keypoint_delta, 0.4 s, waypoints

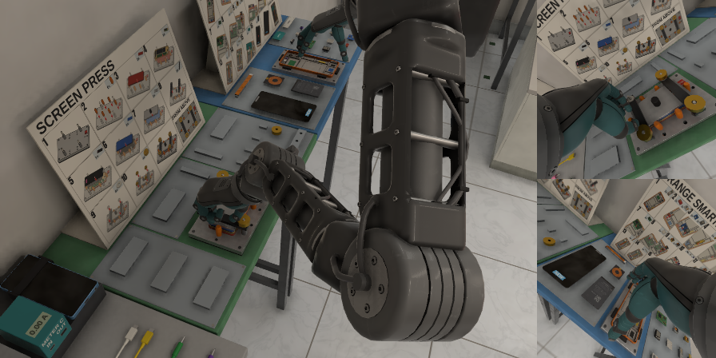R 157 710 1111, 0 100 0, -98 0 21, 96, tips 15 -12 123, 21 106 124, 4 106 125, -13 107 122. L -72 739 580, -1 100 0, 92 1 -38, 22, tips 26 -33 122, 24 -70 126, 6 -70 125, -10 -40 66. Base. Camera 801, 1 73 68, 100 -2 0

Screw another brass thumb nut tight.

R502500500501501499501501499t500500500i500500500r500500500 L500501518539499486469501515t499538502m500500500r500500500
